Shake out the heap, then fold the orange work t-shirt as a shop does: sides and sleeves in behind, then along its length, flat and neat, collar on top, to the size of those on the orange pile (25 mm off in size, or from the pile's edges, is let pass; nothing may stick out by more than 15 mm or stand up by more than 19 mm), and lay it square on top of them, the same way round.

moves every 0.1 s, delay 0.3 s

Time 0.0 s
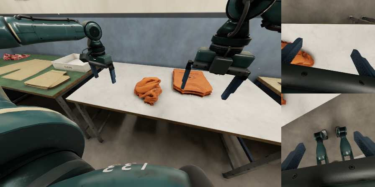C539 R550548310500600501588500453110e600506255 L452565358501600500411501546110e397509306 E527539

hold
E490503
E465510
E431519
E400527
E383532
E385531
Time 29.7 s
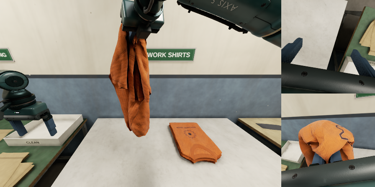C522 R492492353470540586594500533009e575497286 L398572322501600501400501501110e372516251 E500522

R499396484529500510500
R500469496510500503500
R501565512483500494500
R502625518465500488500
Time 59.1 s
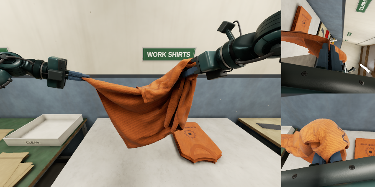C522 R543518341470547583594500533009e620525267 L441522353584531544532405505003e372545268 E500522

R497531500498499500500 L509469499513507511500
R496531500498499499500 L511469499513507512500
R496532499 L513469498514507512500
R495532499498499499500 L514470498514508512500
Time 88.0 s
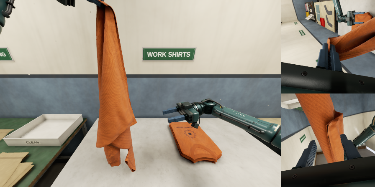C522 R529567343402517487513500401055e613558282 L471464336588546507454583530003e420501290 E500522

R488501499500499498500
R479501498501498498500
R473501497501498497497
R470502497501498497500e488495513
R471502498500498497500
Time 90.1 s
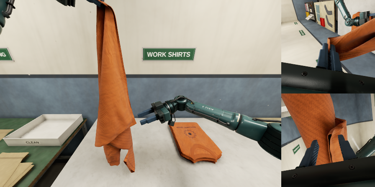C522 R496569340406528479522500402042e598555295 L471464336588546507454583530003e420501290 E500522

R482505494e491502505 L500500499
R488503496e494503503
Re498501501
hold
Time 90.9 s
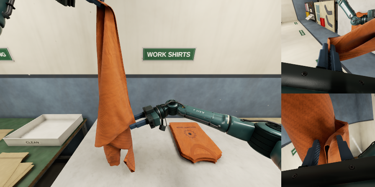C522 R486573337406527479522500402038e593557298 L471464336588546507454583530003e419501290 E500522

hold
hold
hold
hold
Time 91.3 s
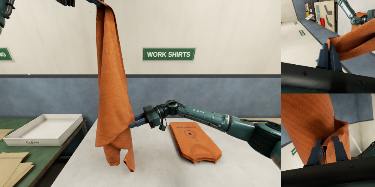C522 R486573337406527479522500402020e593557298 L471464336588546507454583530003e420501290 E500522

hold
hold
hold
hold
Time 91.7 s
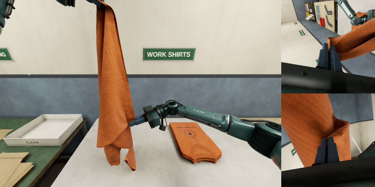C522 R486573337406527479522500402003e593557298 L471464336588546507454583530003e420501290 E500522

hold
hold
hold
hold
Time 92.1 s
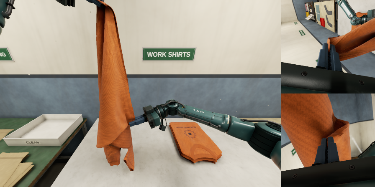C522 R486573337406527479522500402003e593557298 L471464336588546507454583530003e420501290 E500522

hold
hold
hold
hold
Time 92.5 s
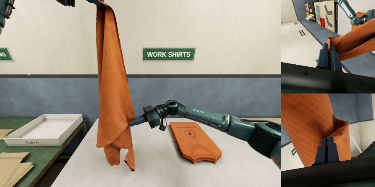C522 R486573337406527479522500402003e593557298 L471464336588546507454583530003e420501290 E500522

hold
hold
hold
hold
hold
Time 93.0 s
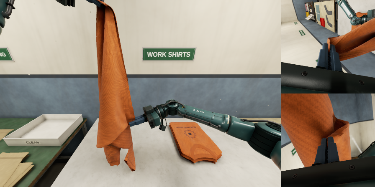C522 R486573337406527479522500402003e593557298 L471464336588546507454583530003e420501290 E500522

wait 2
R505497501501501499500 L497500501497498500500
R510493501503502498500 L494501502494496499500
R516487502504503497500 L491503502490493499500
R519484502505504496500 L489504503487491498500
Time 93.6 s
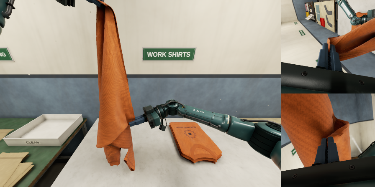C522 R486573337406527479522500402003e593557298 L471464336588546507454583530003e420501290 E500522

R521481503505504496500 L487504504486490498500
R522480503506505496500 L487504504485490498500
R522480503506505496500 L488504504485490498500
R521479503506504496500 L489504503485490498500
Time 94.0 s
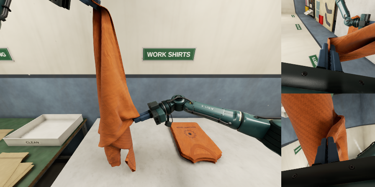C522 R493567338407533485517505402003e598552295 L467466337588546509453588512003e417502290 E500522

R521479503505504496500 L489504503485490498500
R520478503506505496500 L488504504485490498500
R520478502506505496500e512481487 L489504504485490498500
R520477503506505496500 L490503503485490498500
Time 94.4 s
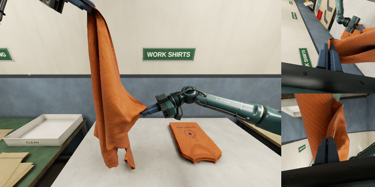C522 R502558339408539495511512401003e605545290 L462467338588546512455588486003e414504290 E500522

R519476503506504496500 L490503503486490498500
R520476503506505495500 L491504503486490498500
R520476504507506495500 L491504504486490497500
R520475504508507496500 L491503504486490496500
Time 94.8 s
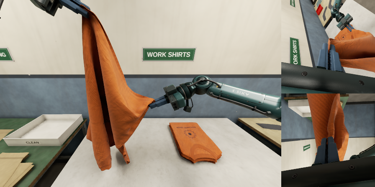C522 R510549340411544505505520402003e610538285 L458469340587547514461583461003e411505289 E500522

R519474504508507496500 L491503503486489496500
R519473503509507496500 L491503503486489497500
R520472504509507496500 L491504504486489497500
R520471504509507496500 L492504504486490496500
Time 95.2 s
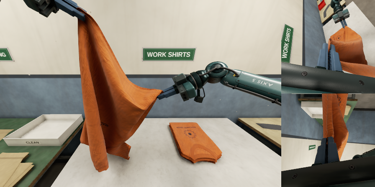C522 R519539341415549517498530405003e614533279 L454471342587546517472575439003e408506289 E500522

R519471504508507495500e504485487 L492504504486490496500
R518470504509508495500e503484487 L491503504486489496500
R518469504509508496500 L492503503487489497500
R518469504509507496500 L494503503487489497500
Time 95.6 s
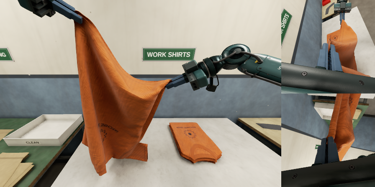C522 R527527343420551532491542410003e616528274 L450473343586546521486561422003e405508288 E500522

R517469504509507496500 L495503504486489496500
R515469504509507495500 L495503504486490496500
R514468504509508494500 L495504503487491496500
R514469503509508492500 L496503502488491497500
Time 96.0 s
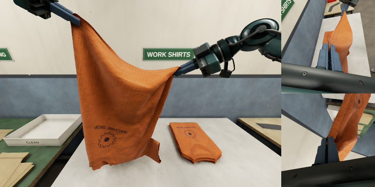C522 R534514344428551546485553417003e617522269 L447474345585546525502545411003e403509287 E500522

R513469503510509490500 L497503502489492497500
R513469503510509489500e491478494 L498502502490493497500
R513468504510509488500e490477493 L498503503490493496500
R512467503510509488500 L498503503490493496500
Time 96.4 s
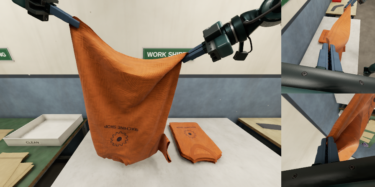C522 R541501345439551561482565427003e616517267 L446475346584547527516526405003e401510287 E500522

R511466503510509488500 L498503503490493496500
R510468503510509488500 L499503503491493497500
R508473502509507490500 L500502502492494498500
R506480501506505493500 L500501502494496498500
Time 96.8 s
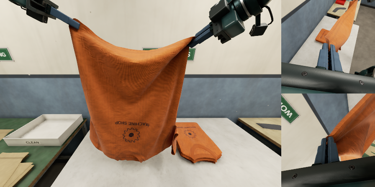C522 R546488347456550575485578439003e612508265 L445476347584547529526511404003e400511287 E500522

R504489501503503496500
hold
R500500501501500500500
hold
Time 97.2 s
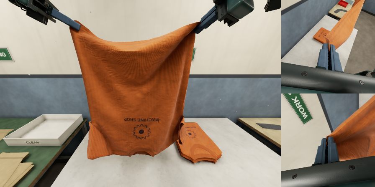C522 R549478347470547583490585448003e608501264 L445477348583547530534500406003e400511287 E500522

hold
hold
hold
hold
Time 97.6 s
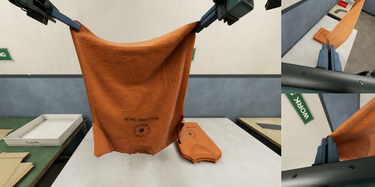C522 R549478348471547583491585449003e607501264 L445477348583547530534500406003e400511287 E500522

hold
hold
hold
hold
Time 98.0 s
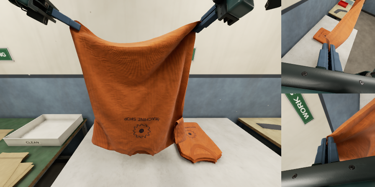C522 R549478348470547583491585449003e607501264 L445477348583547530534501406003e400511287 E500522

hold
hold
hold
hold
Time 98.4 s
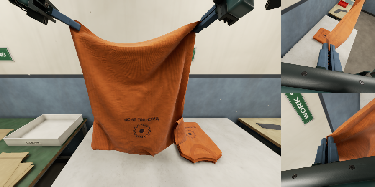C522 R549478348470547583491585449003e607501264 L445477348583547530534501406003e400511287 E500522

hold
hold
hold
hold
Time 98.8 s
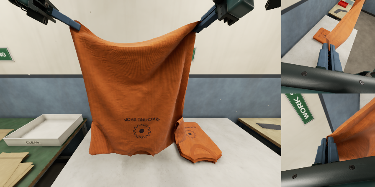C522 R549478348470547583491585449003e607501264 L445477348583547530534501406003e400511287 E500522

hold
hold
hold
hold
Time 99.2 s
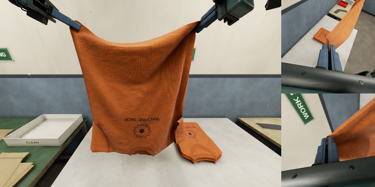C522 R549478348470547583491585449003e607501264 L445477348583547530534501406003e400511287 E500522

hold
hold
hold
hold
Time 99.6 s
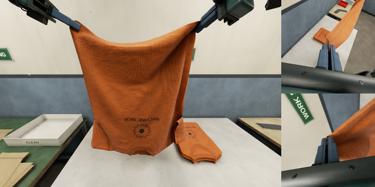C522 R549478348470547583491585449003e607501264 L445477348583547530534501406003e400511287 E500522

hold
hold
hold
hold
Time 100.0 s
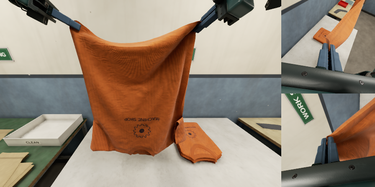C522 R549478348470547583491585449003e607501264 L445477348583547530534501406003e400511287 E500522

hold
hold
hold
hold
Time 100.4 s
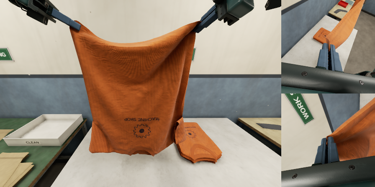C522 R549478348470547583491585449003e607501264 L445477348583547530534501406003e400511287 E500522

hold
hold
hold
hold
